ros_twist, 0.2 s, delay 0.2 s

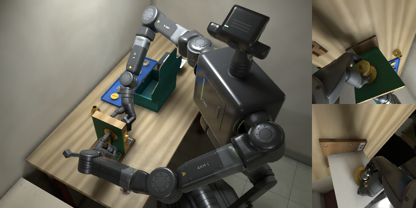R 384 -223 929, 82 54 -16, -49 56 -67, 21, tips 16 22 107, 17 72 108, 6 44 69, -10 40 62, -21 40 56. L 427 -179 932, -56 -82 -5, 0 -6 100, 20, tips 15 -31 123, 24 -69 124, 6 -63 123, -10 -43 56, -22 -42 51. Base. Camera 484 574 1939, -23 -64 -74, -94 34 0

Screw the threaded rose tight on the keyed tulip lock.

right_twist: {linear: {x: 0.006, y: 0.008, z: 0.003}, angular: {x: 0.04, y: 0.03, z: 0.01}}
right_gripper: {position: 0.006}
right_thumb: {thumb_x: 0.000, thumb_y: 0.000, thumb_z: 0.000}
right_index: {index_x: 0.000, index_y: 0.000, index_z: 0.000}
right_middle: {middle_x: 0.000, middle_y: 0.000, middle_z: -0.005}
right_ring: {ring_x: 0.000, ring_y: 0.002, ring_z: -0.006}
right_little: {little_x: -0.001, little_y: 0.003, little_z: -0.006}
left_twist: {linear: {x: 0.000, y: 0.000, z: 0.000}, angular: {x: 0.00, y: 0.00, z: 0.00}}
left_gripper: {position: 0.005}
left_thumb: {thumb_x: 0.000, thumb_y: 0.000, thumb_z: 0.000}
left_index: {index_x: 0.000, index_y: 0.000, index_z: 0.000}
left_middle: {middle_x: 0.000, middle_y: 0.000, middle_z: 0.000}
left_ring: {ring_x: 0.000, ring_y: 0.000, ring_z: 0.000}
left_little: {little_x: 0.000, little_y: 0.000, little_z: 0.000}
cmd_vel: {linear: {x: 0.000, y: 0.000}, angular: {z: 0.00}}
